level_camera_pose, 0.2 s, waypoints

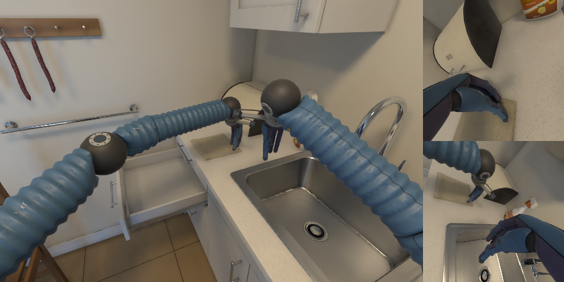R 178 368 546, 0 100 0, 36 0 93, 29, tips 15 20 144, 23 63 142, 6 64 142, -10 65 137. L 116 527 838, -4 99 -10, -35 -11 -93, 27, tips 15 -20 144, 23 -62 143, 6 -62 142, -10 -63 137. Camera 1457, 0 51 86, 100 0 0
R544592386500600500536500593029t500500500i500500500m500500500r500500500 L529632459496599490465489407027t500500500i500500500m500500500r500500500

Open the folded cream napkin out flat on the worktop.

Rt500499500 Lm501500500
